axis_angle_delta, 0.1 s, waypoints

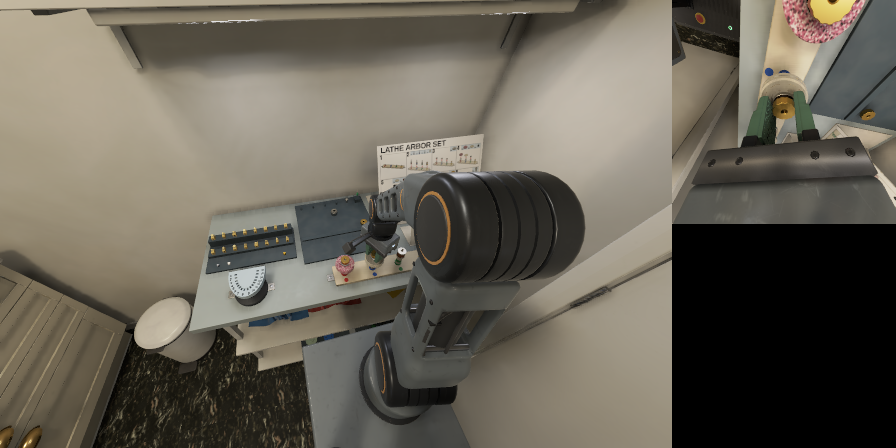R 362 -62 100, 0 0 -100, 90 44 0, 25. Base. Camera 16 148 664, 65 -16 -75, -24 -97 0

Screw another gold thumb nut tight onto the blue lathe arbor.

position: 0.0 0.0 0.0; rotation: 0.00 0.00 -1.00 38.3; gripper: 0.0
base: 0.0 0.0 0.0
